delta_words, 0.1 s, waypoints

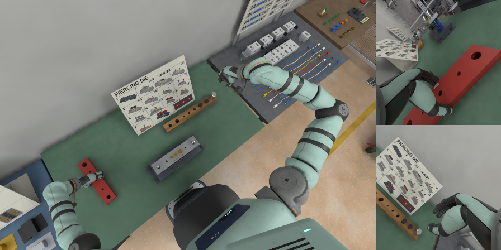R 215 641 452, 0 100 0, -60 0 80, 22, tips 12 22 105, 20 57 105, 6 57 106. L -393 979 55, 0 100 0, -74 0 -68, 51, tips 13 -8 105, 20 -72 105, 4 -72 105. Base. Camera 1844, 8 93 36, 100 -8 0

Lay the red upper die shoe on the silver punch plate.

R right 0 ccw 1 close 1t500500500 L up 8 tipaway 0 close 15t504456485i498526495m500523493 B500500500
